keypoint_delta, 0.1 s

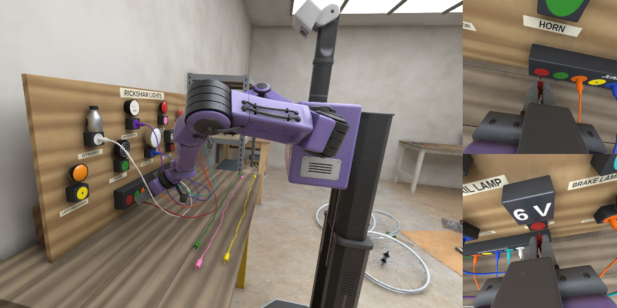R -236 223 1091, -75 64 16, 21 0 98, 12. L -301 351 737, -75 64 15, 20 0 98, 12. Base. Camera 435, 1 22 97, 100 -6 0

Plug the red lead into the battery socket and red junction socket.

R498500500503500512498500489 L498500501497500487501500510
